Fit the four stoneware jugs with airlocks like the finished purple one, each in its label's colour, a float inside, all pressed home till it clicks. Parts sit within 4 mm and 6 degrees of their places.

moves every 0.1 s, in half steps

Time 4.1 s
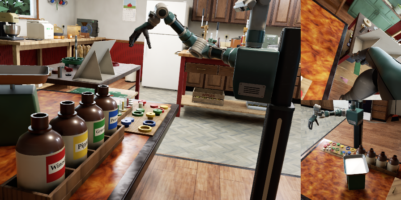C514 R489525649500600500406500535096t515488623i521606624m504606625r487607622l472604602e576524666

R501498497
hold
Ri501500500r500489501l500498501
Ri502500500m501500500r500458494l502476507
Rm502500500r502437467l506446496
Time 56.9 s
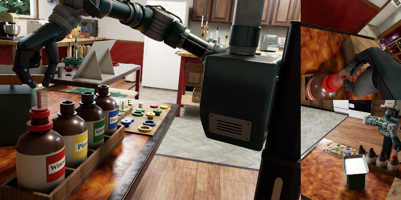C514 R440534410498600498421497438013t515532624i523561624m506560624r490540566l479539559e507497493

R502544499t501503500i500502501m500501501r500500499
R502544499t501507498i500500501m500499500r500500497l500500497
Rl501500497
Rr500500497
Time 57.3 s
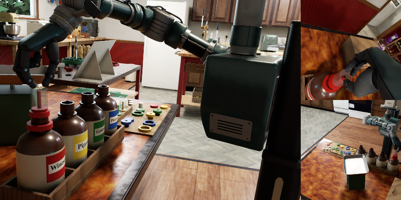C514 R440534410498600498421497438013t515533623i523561624m506560624r490540563l479539557e507497493

Rr500500497l501501498
R502530499
R502504499r500500497l500500498
R505480518t501505499m500500501r500500499e510482505
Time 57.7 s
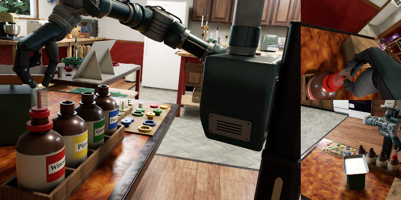C514 R440534410499600499421499438012t515534623i523562625m506560624r491540560l479540554e507497492

R512456549504502499500t500499500i500504501m500505501r500500502l501500501
R521450582503506501500t500489501i500508500m500509501r500499503l500500503
R529470603500512500500t500487502i500508501m500510501r499501504l500499503
R528494613500516500500t500491501i500505500r499501504l500500502e545492594
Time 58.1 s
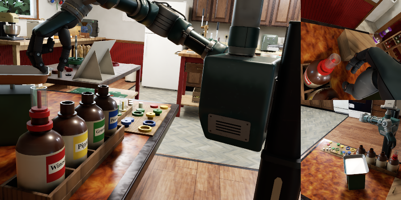C514 R444527427499600500418499443029t515525624i523570626m506569625r490540564l479539557e512493503

R528508618500516500500r500500502l500500502e549498595
R527512616502516499500r500500501l500500502e551504590
R526514614502516499500r500500501e554510584
R525516615502516499500e556512579
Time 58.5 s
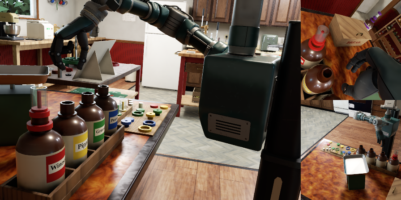C514 R449529451499600500412499452032t515523624i523570625m506571625r490540566l479539559e523493522

R526518614500518500500e558516574
R526520612500518500500e561520571
R526520612502516499500e564524566
R523522611502516499500e561526558
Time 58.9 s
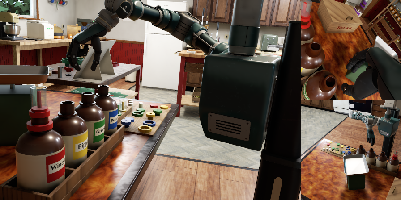C514 R454533475499600500407499463033t515523624i523571625m506571625r490540566l479539559e535497537

R525524610502516499500e564528555
R525526610502516499500e564528550
R526526612502516499500e564528544
R523526611500516500500e564530540
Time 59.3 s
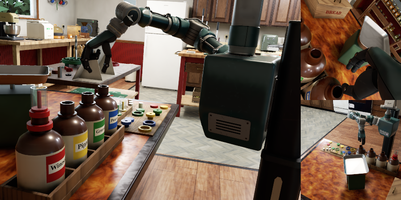C514 R458538498499600500403499474033t515523624i523571625m506571625r490540566l479539559e549502548

R525528610500518500500e563532536
R525528610500518500500e559532531
R524528608502516499500e557530525
R522530609502516499500e555528522
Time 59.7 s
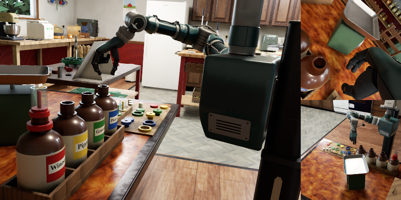C514 R463544521499600500401499486033t515523624i523571625m506571625r490540566l479539559e561509555

R524532608502516499500
R525534610500516500500
R524536608500516500500
R522536609500518500500
